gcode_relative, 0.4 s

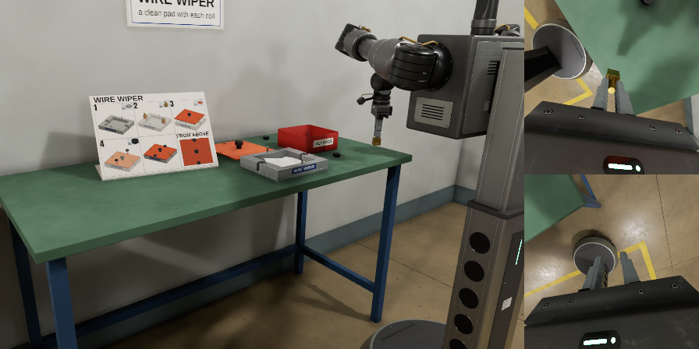R 358 -342 137, 0 0 -100, -12 -99 0, 30. L 475 -87 114, 0 0 -100, 82 -57 0, 13. Base. Camera -709 1220 481, 80 -51 -31, -53 -85 2

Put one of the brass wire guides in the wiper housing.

T2 G91 G1 X29.2 Y84.3 Z4.1 A0.0 B-0.2 C-13.9 S0.3
